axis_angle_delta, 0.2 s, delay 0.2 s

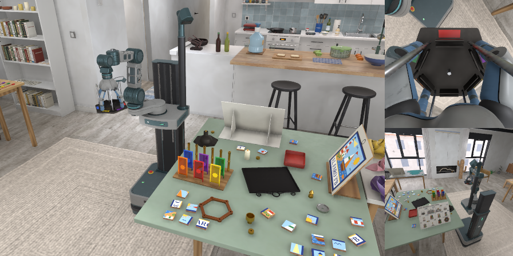R 443 -116 1130, 0 0 -100, 100 -7 0, 141, tips 0 -79 157, 81 0 158, 0 82 158, -80 0 158. Base. Camera 1852 893 1801, -84 -29 -45, -32 95 0

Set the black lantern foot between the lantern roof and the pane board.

position: -0.1 -0.1 0.8; rotation: -0.41 -0.91 -0.06 0.2; gripper: 12.7; thumb: 0.0 2.8 0.1; index: -4.4 0.1 0.0; middle: 0.0 -4.5 0.0; ring: 4.5 0.1 0.0
base: 2.8 0.1 2.2
